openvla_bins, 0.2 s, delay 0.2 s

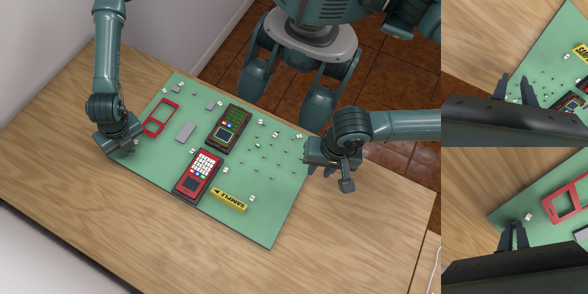R -250 8 893, -1 44 90, 78 -56 28, 10. L 233 56 781, -1 44 90, -99 -16 7, 27. Base. Camera 838, 1 -44 -90

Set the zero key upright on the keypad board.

149 118 127 128 125 122 19 128 128 128 128 128 128 62 128 128 128
